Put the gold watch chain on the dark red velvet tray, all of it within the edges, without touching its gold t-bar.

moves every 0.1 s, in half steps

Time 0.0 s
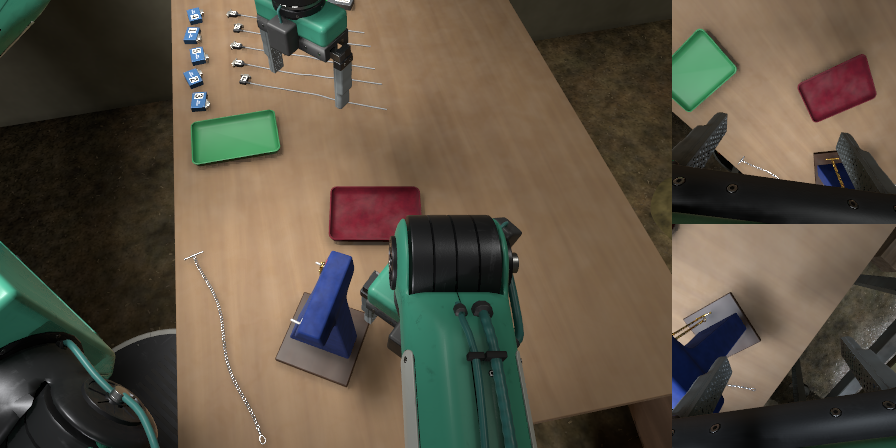C559 R518636287499600500579501438110e511580195 L488622378500600499579500439110e402585410

R496498499 L496498499500500500460
L496500494501504496460
L492502487503510492460
L488506475503518486460
L483510464504524482471
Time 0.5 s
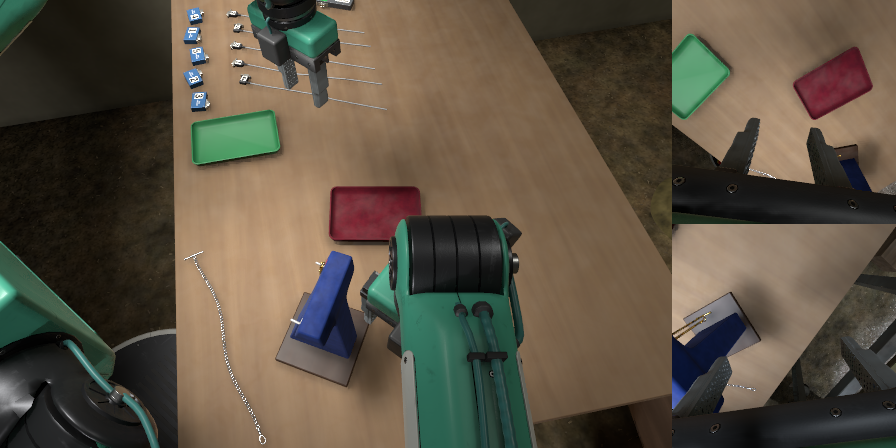C559 R518636287499600500579501438110e511580195 L486623374507600501573495431040e400586411

L481512457505528479500
R498498499 L482512455506530477500
L482512455506530477500
L482512455505528479500
L482512455505528479500
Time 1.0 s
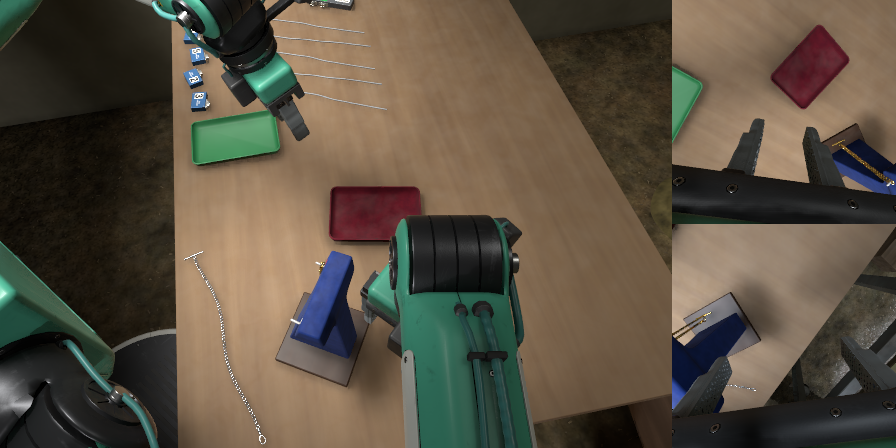C559 R518636287499600500579501438110e511580195 L483626364526597502552488416040e395589416

L484512454505530479500
L484510454505530479500
L487510453505528479500
L489510452506528477500
L492512451506530477500
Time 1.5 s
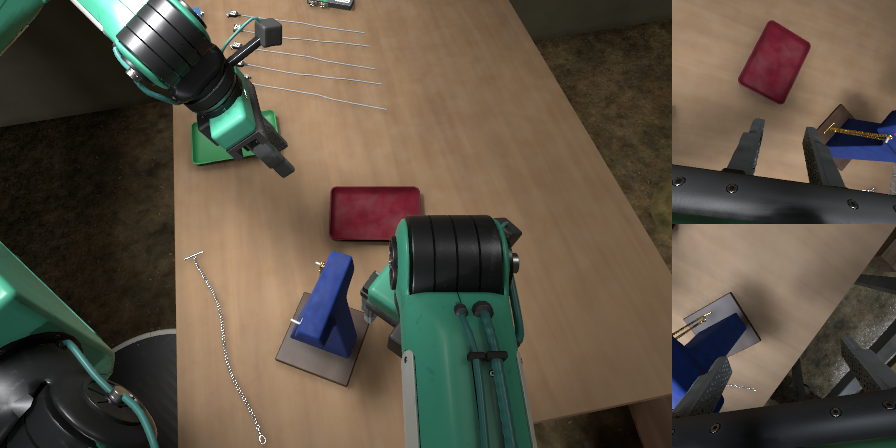C559 R518636287499600500579501438110e511580195 L479630350547588497523485404040e392594419

L492512449505530479500
L495512447505530479500
L498510446505530479500
L498510444506530477500
L501510443506528477500
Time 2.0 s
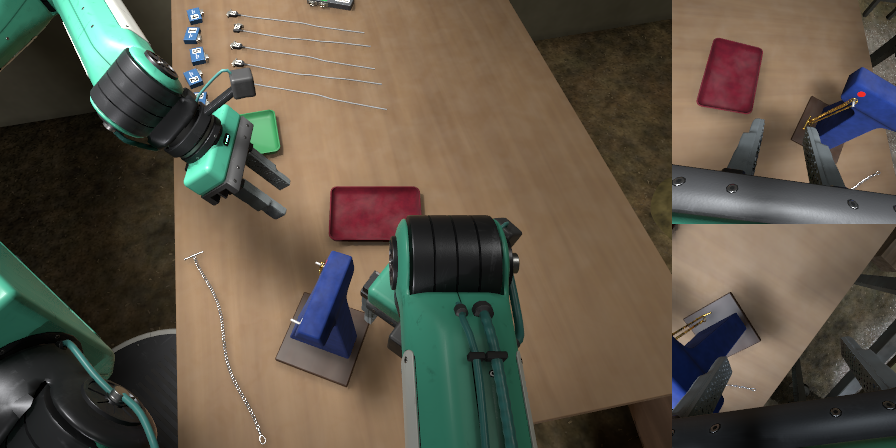C559 R518636287499600500579501438110e511580195 L479633336562578487493490401040e393599419

L503510444505528479500
L503508442505530479500
L501508441506530477500
L501508449505526480500
L499506461503520484500
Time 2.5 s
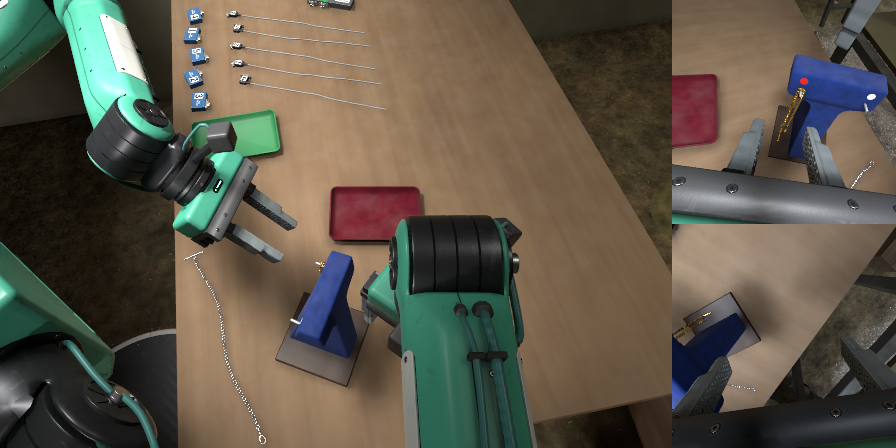C559 R518636287499600500579501438110e511580195 L481636322570566474467498406040e398605417

L498502476501512490500
L497500490
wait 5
L496498501
hold
hold
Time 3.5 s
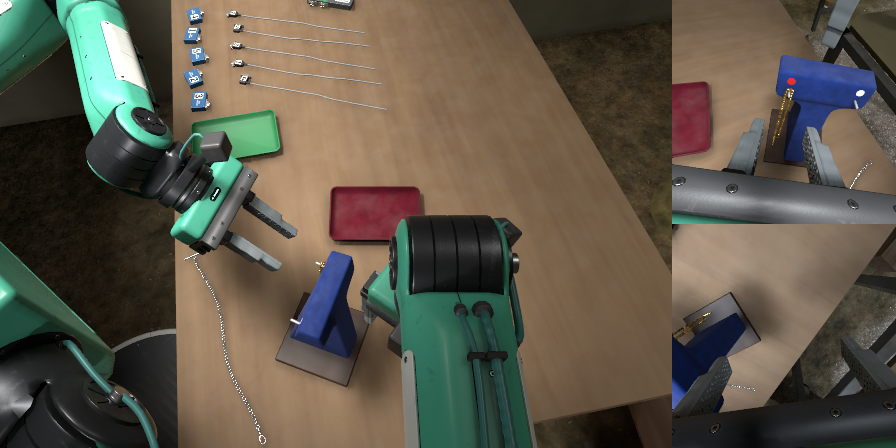C559 R518636287499600500579501438110e511580195 L480636320571564472464500407040e398607417

L498500499500500500480
L507508498500498500500
L515516495
L522524491
L525526488
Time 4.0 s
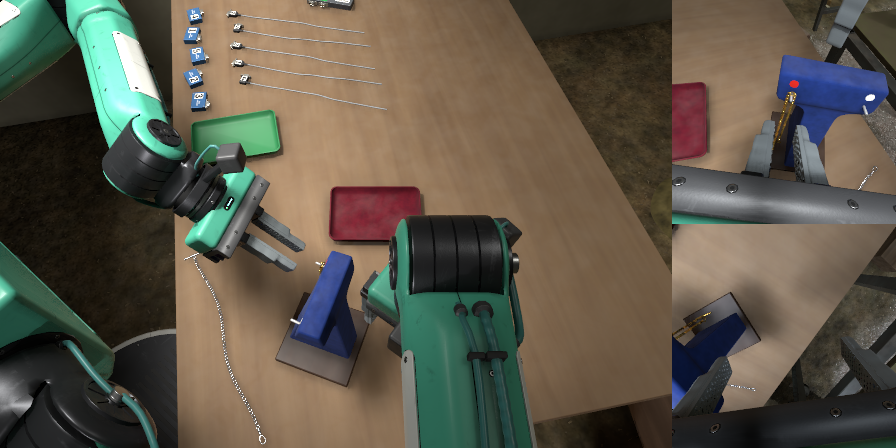C559 R518636287499600500579501438110e511580195 L484641319571564473465500406020e401609415

L527526488
L527524488
L525522490
L522520491
L520518492
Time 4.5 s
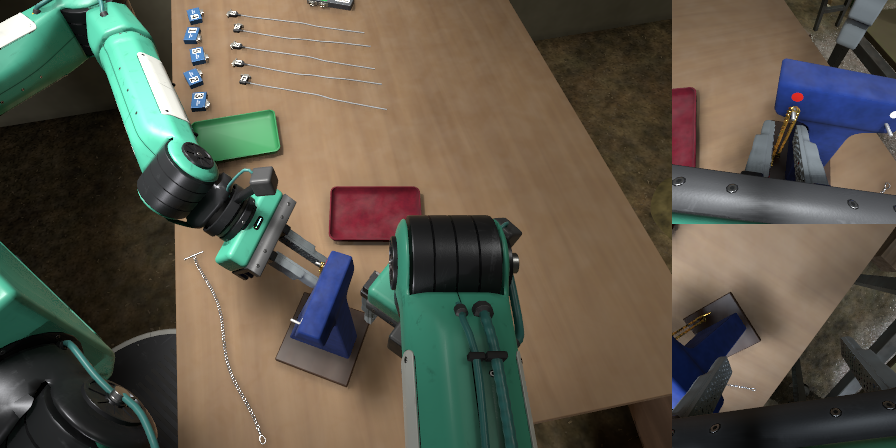C559 R518636287499600500579501438110e511580195 L492647316571564473465500406020e406614411

L515516493
L508508494
hold
hold
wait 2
L497498501501498498480
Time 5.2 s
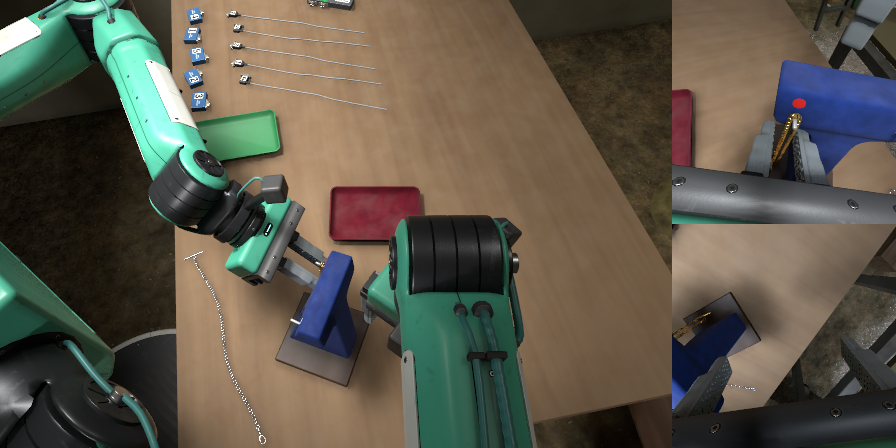C559 R518636287499600500579501438110e511580195 L494649315572564473465500406020e407615410

hold
L496498499500500500500
hold
hold
hold
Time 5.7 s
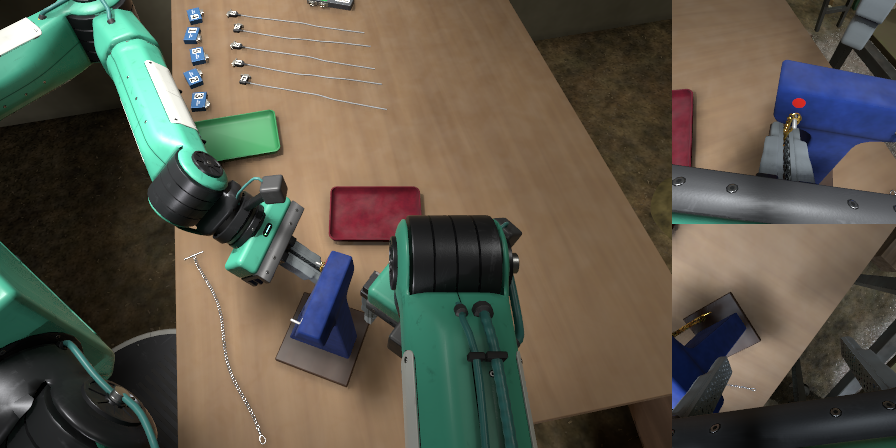C559 R518636287499600500579501438110e511580195 L494649315572564473465500406004e408615410

hold
hold
hold
hold
hold
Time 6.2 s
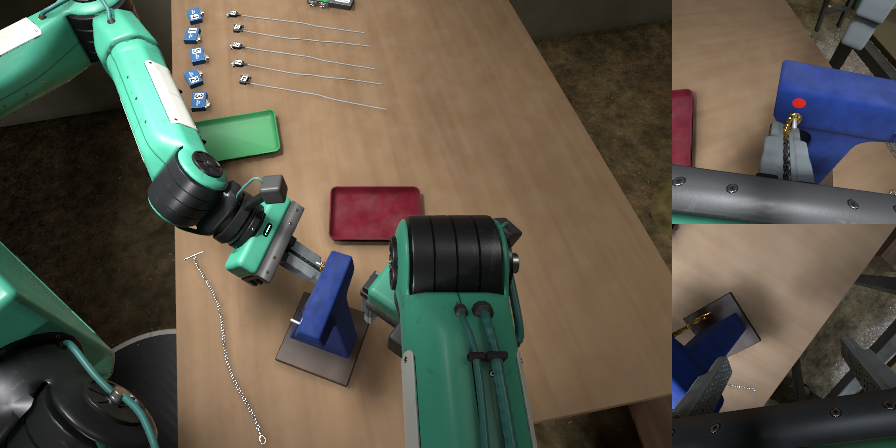C559 R518636287499600500579501438110e511580195 L494649315572564473465500406004e408615410

hold
hold
hold
hold
hold
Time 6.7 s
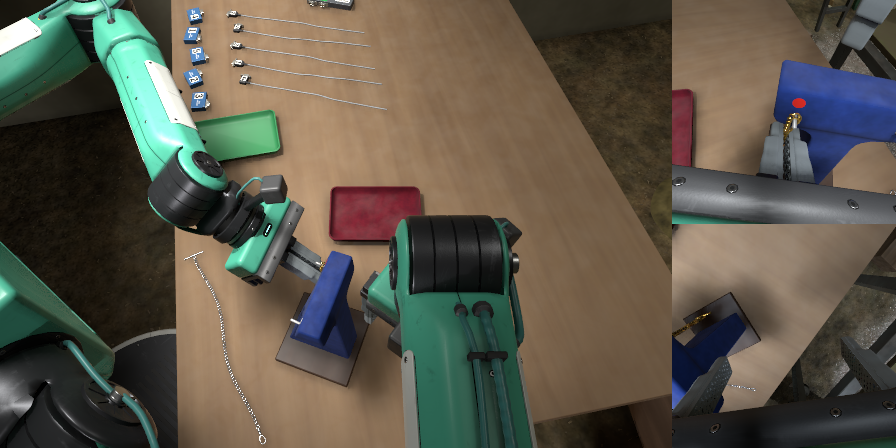C559 R518636287499600500579501438110e511580195 L494649315572564473465500406004e408615410

hold
hold
hold
hold
hold
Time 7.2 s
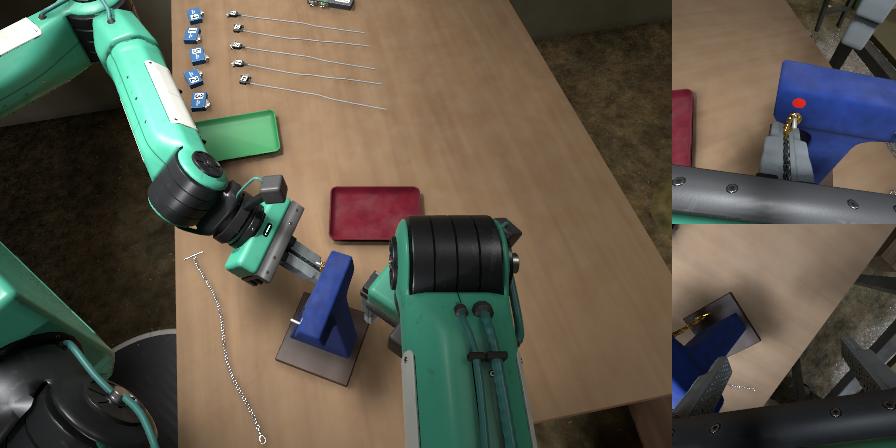C559 R518636287499600500579501438110e511580195 L494649315572564473465500406004e408615410

hold
hold
hold
L488490504
L476478509
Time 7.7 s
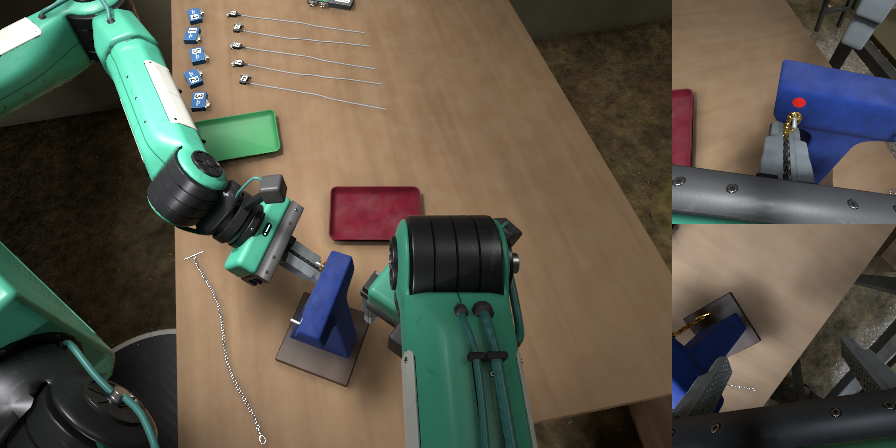C559 R518636287499600500579501438110e511580195 L493649316572564473465500406004e407615410

L462466512
L452460515
L449456518
L453456520
L463462521
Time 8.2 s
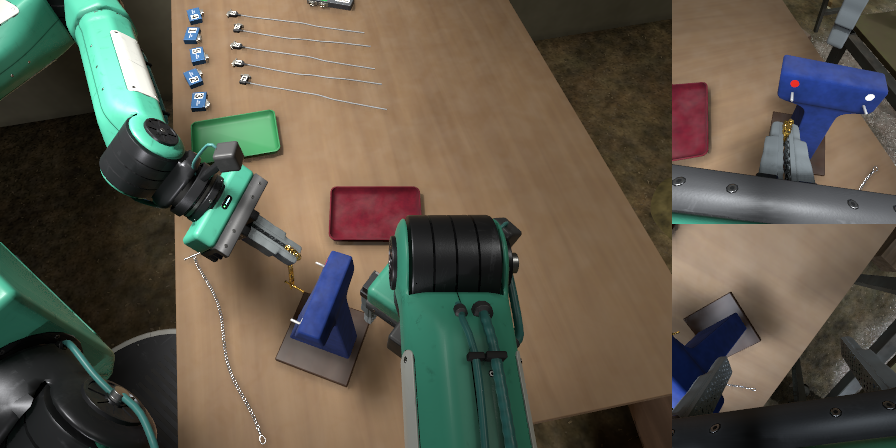C559 R518636287499600500579501438110e511580195 L482638320572564473465500406004e399608416

L476470528501500503500
L497486539504494514500
L515498548507490528500
L532508554507488534500
L543514559507488534500
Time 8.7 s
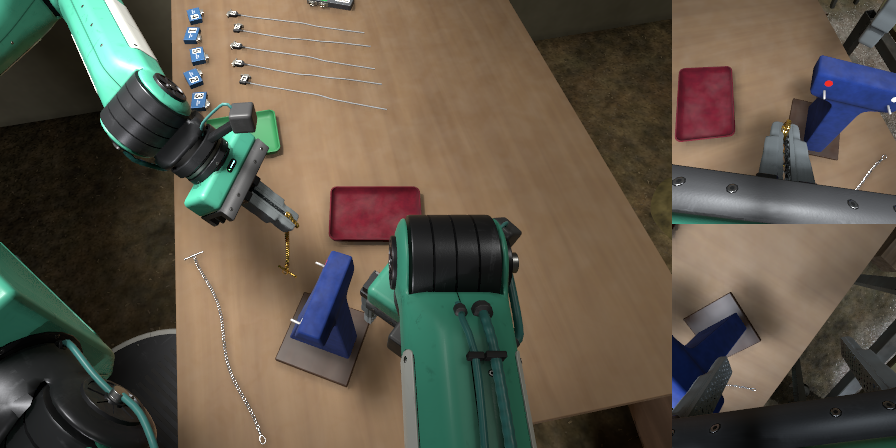C559 R518636287499600500579501438110e511580195 L483636331562576480471498404004e396599417

L546516563508488532500
L546516563510488533500
L547516561510488533500
L547514561508486532500
L542512557507488530500
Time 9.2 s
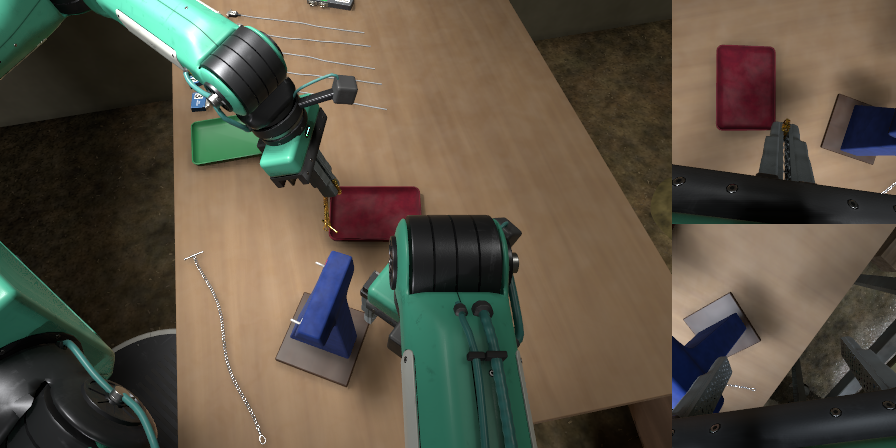C559 R518636287499600500579501438110e511580195 L497640347537593491483497402004e404594410

L537512551508490526500
L530510542507490522500
L522506533507492517500
L516502522504496512500
L508500513502498507500
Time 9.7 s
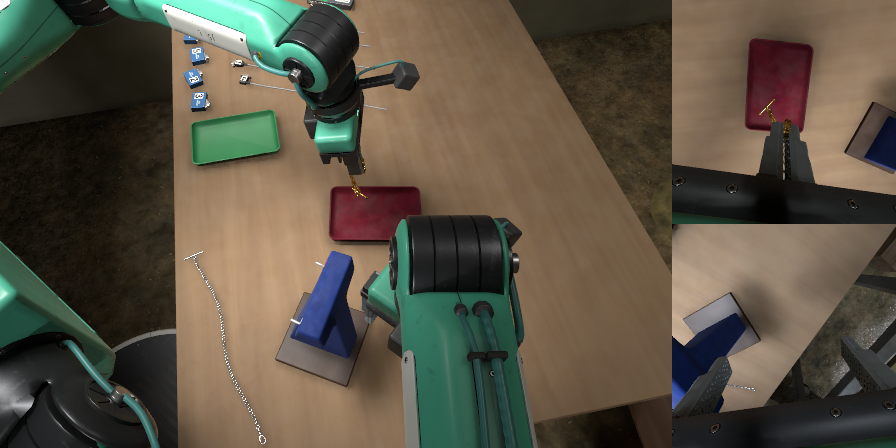C559 R518636287499600500579501438110e511580195 L505643358518598498490500401003e413593403

L502498507501498503500
hold
hold
hold
hold
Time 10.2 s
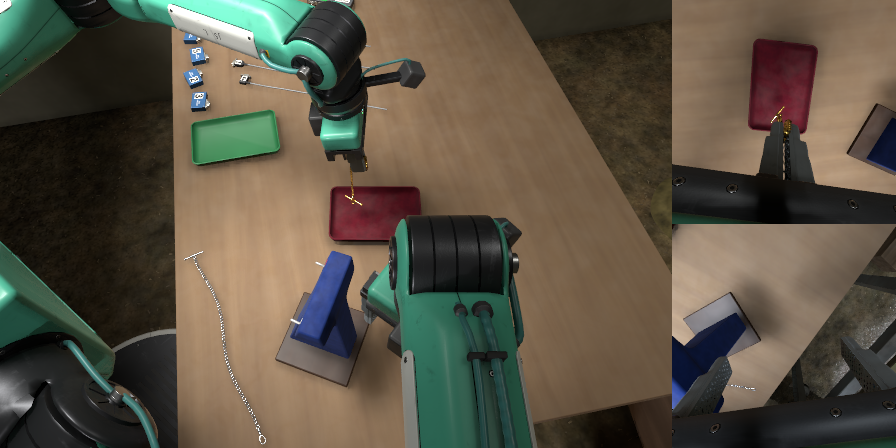C559 R518636287499600500579501438110e511580195 L505643359517599498491500400003e413593402

hold
hold
hold
hold
hold
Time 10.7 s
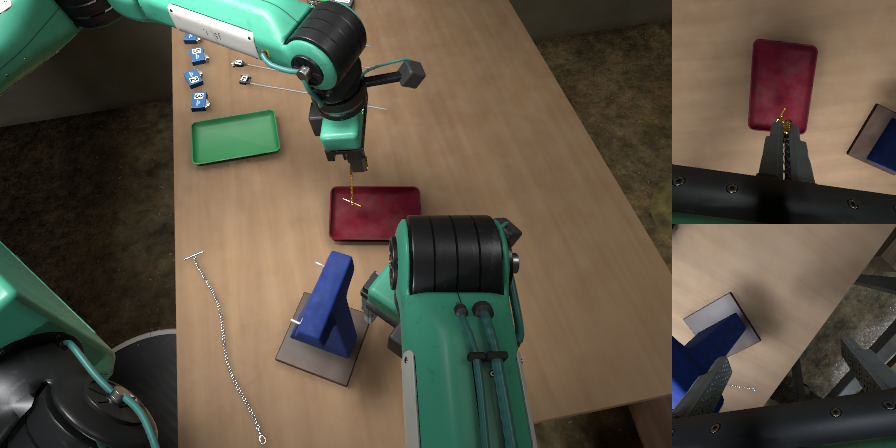C559 R518636287499600500579501438110e511580195 L505643359517598498491500400003e413593402

hold
hold
hold
hold
hold
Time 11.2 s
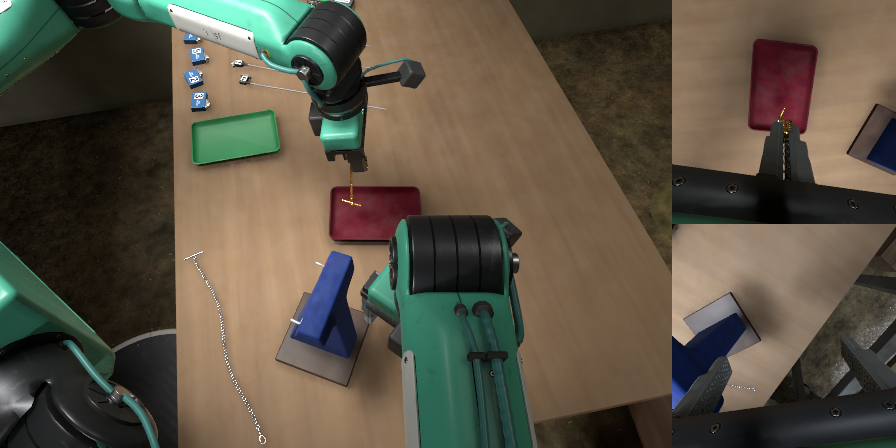C559 R518636287499600500579501438110e511580195 L505643359517598498491500400003e413593402

hold
hold
hold
hold
hold
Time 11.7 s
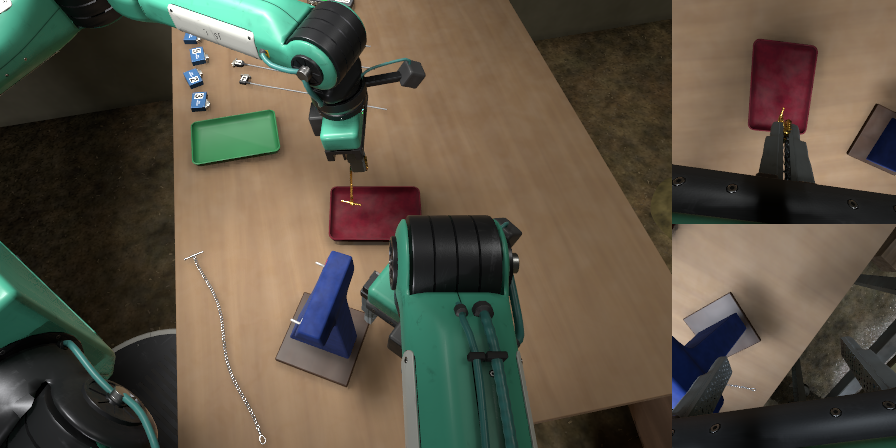C559 R518636287499600500579501438110e511580195 L505643359517598498491500400003e413593402

hold
hold
hold
hold
hold
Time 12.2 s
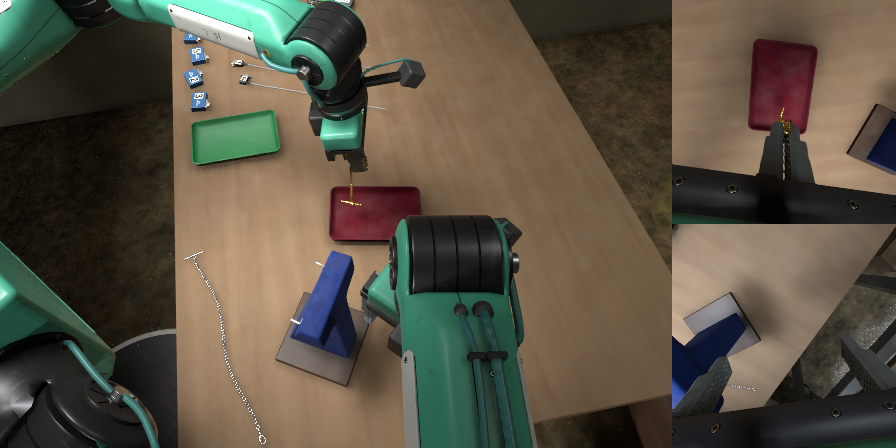C559 R518636287499600500579501438110e511580195 L505643359517598498491500400003e413593402

hold
hold
hold
hold
hold
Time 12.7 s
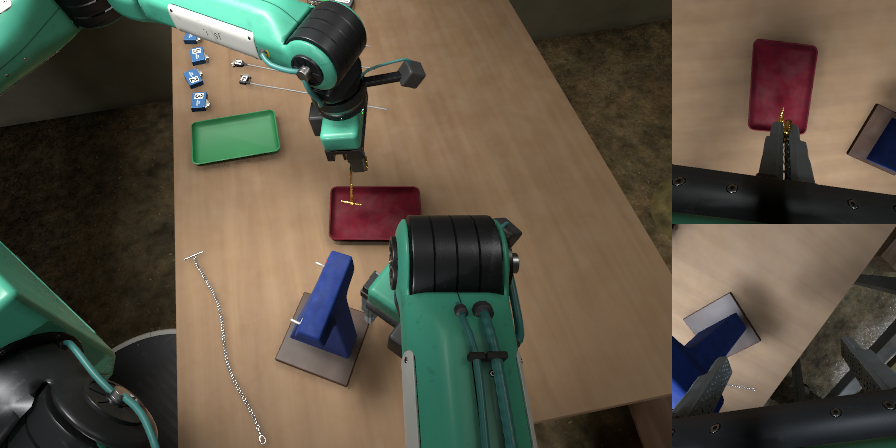C559 R518636287499600500579501438110e511580195 L505643359517598498491500400003e413593402

hold
hold
hold
hold
hold
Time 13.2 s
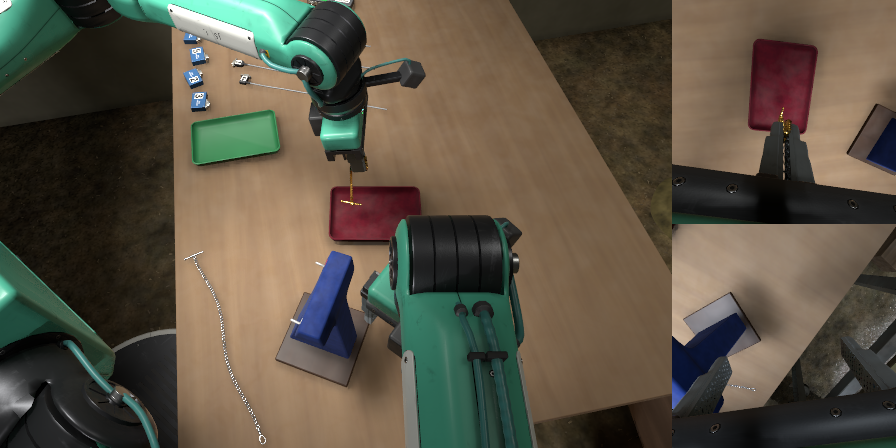C559 R518636287499600500579501438110e511580195 L505643359517598498491500400003e413593402

hold
hold
hold
hold
L498510499
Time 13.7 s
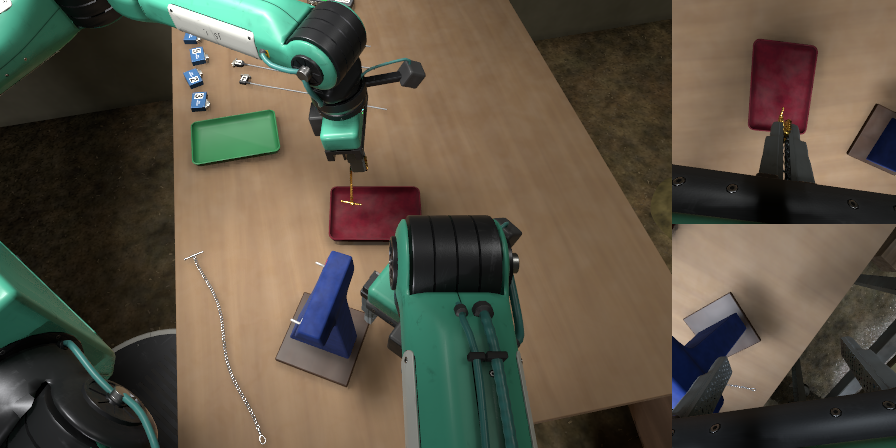C559 R518636287499600500579501438110e511580195 L505643359517598498491500400003e413593402

L499522502
L501538503
L504546501
L511548500
L517544500
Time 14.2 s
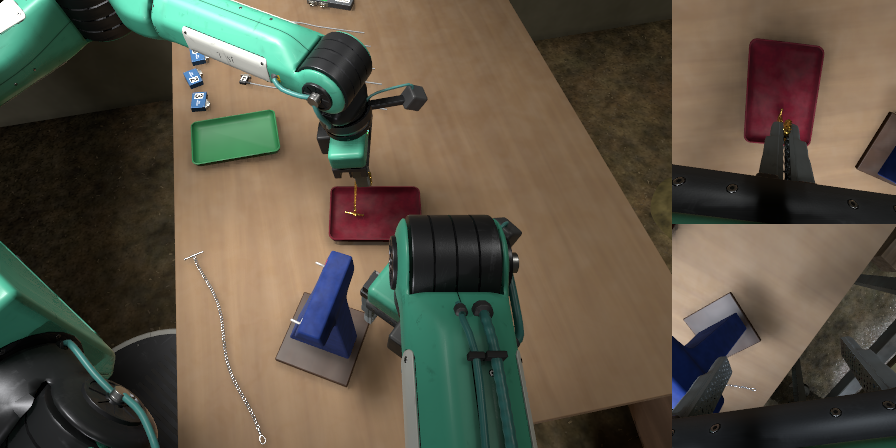C559 R518636287499600500579501438110e511580195 L508655359517599498491500400003e415599401

L521544501
L523542500
L524540498
L523540500
L523542500
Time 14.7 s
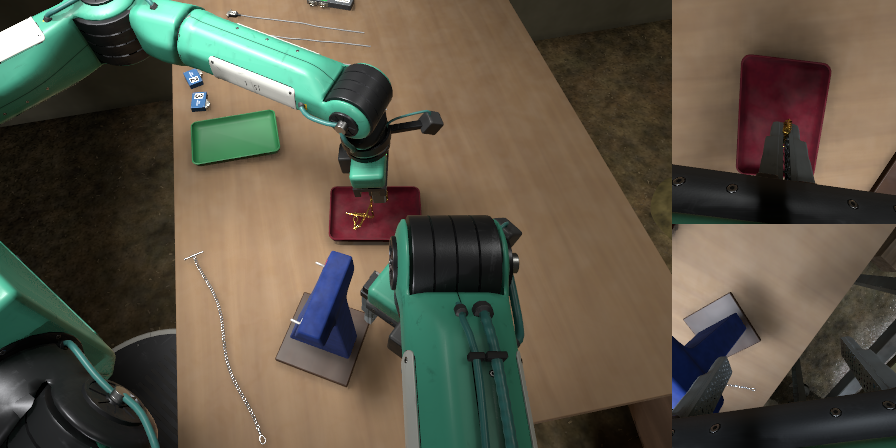C559 R518636287499600500579501438110e511580195 L515667359517599498491500400003e419606397

L523542500
L524540498
L523538500
L520530498
L513522500
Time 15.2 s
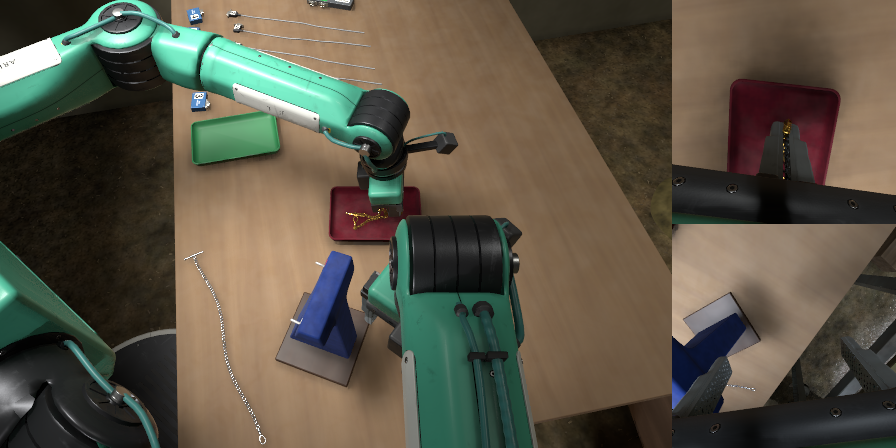C559 R518636287499600500579501438110e511580195 L521676359517599498491500400003e424613391

L504510499
hold
hold
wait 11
L496496499500500500517
hold
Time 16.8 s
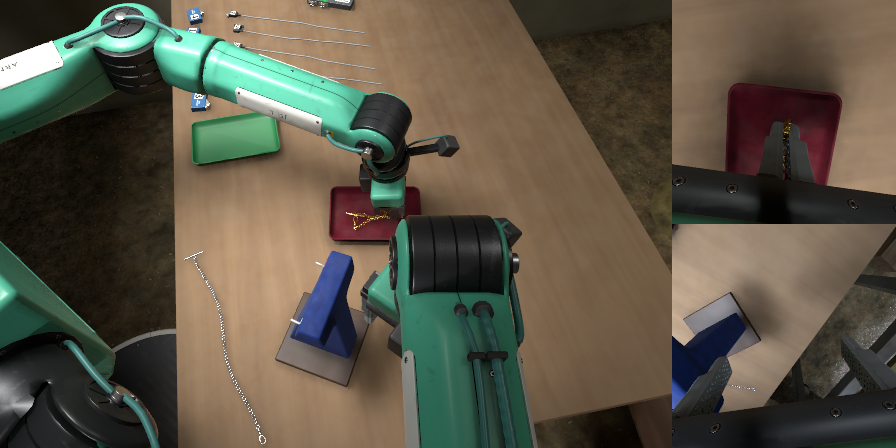C559 R518636287499600500579501438110e511580195 L521678359517599499491500400006e425613390

L498498499
hold
hold
L496496499
L496492499
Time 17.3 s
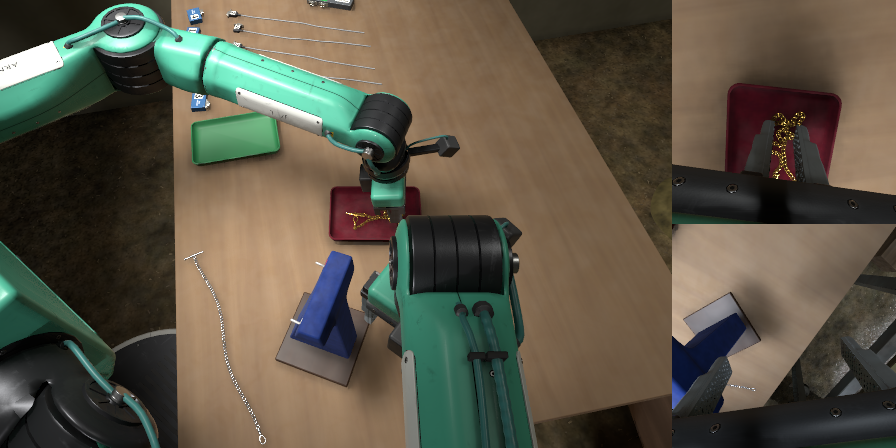C559 R518636287499600500579501438110e511580195 L521678359517599499491500400020e425613390

L496480501
L493464502
L487444502
L483424500
L481410500
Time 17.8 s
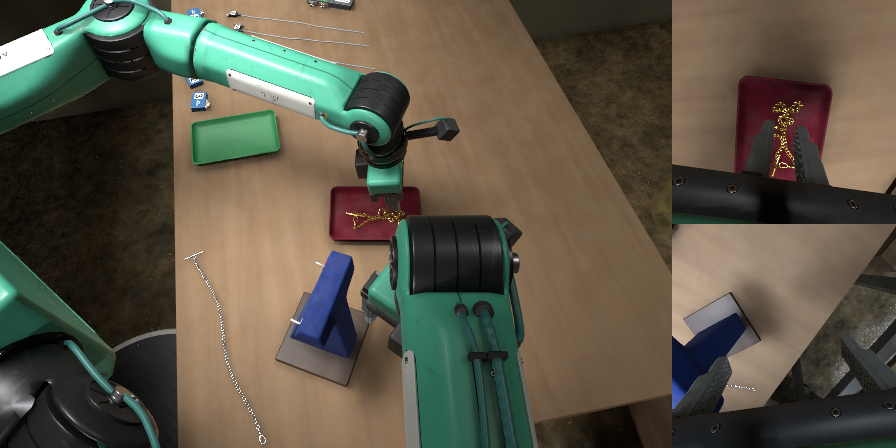C559 R518636287499600500579501438110e511580195 L520666359517598499491500400020e423607392

L480408502
L482420502
L487438500
L492462499
L494484500
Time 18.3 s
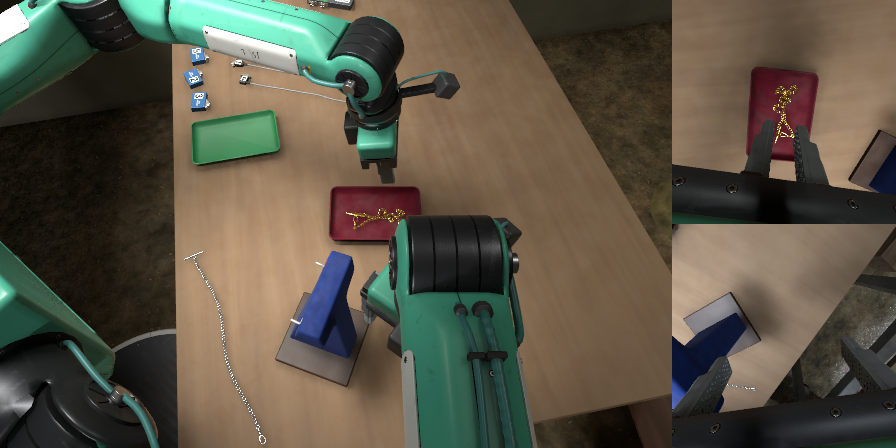C559 R518636287499600500579501438110e511580195 L516648359517598499491500400020e420597394

L496496501
hold
hold
hold
hold
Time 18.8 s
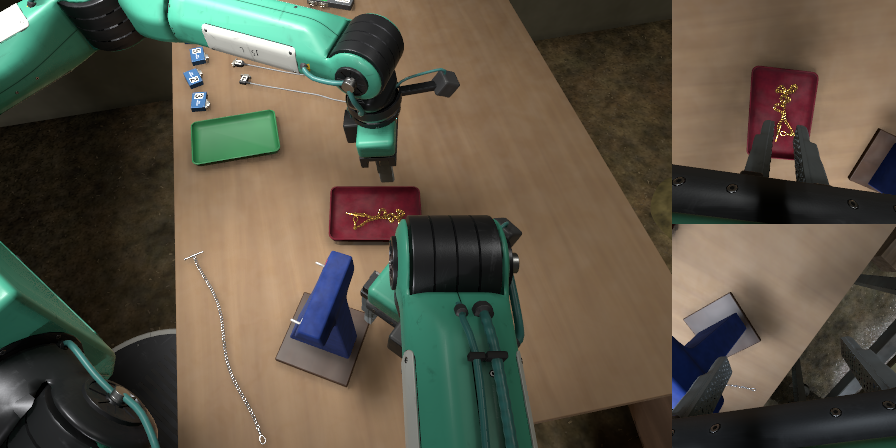C559 R518636287499600500579501438110e511580195 L516648359517599498491500400020e420597394

hold
hold
hold
hold
hold
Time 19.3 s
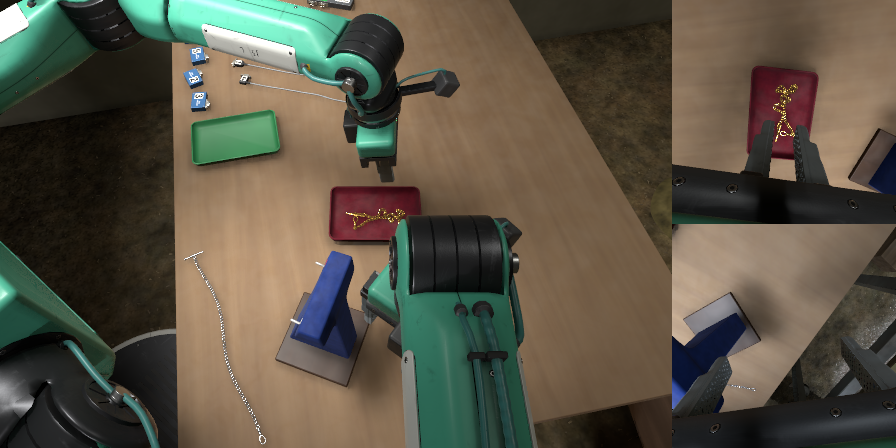C559 R518636287499600500579501438110e511580195 L516648359517599498491500400020e420597394

done
